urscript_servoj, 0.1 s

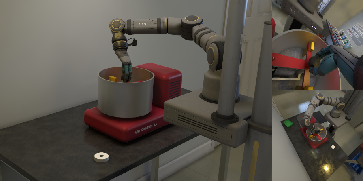R joints 34 77 80 74 140 -98 69, 456 99 232, 0 1 -100, -87 49 0, 32, tips 13 17 104, 20 62 105, 5 61 105. Torso joints 586. Base. Camera -670 1234 731, 65 -69 -33, -72 -69 4
servoj([0.5855, 1.3444, 1.4023, 1.2957, 2.4379, -1.7108, 1.1986])
rq_move(153)
set_thumb([0.013, 0.017, 0.104])
set_index([0.020, 0.062, 0.105])
set_middle([0.005, 0.061, 0.105])
set_torso([0.586])
set_base([0.000, 0.000, 0.0000])

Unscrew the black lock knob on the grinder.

servoj([0.3862, 1.3396, 1.3564, 1.1667, 2.2762, -1.9788, 0.7139])
rq_move(201)
set_thumb([0.014, 0.036, 0.099])
set_index([0.019, 0.049, 0.102])
set_middle([0.005, 0.050, 0.102])
set_base([0.000, 0.000, -0.0002])
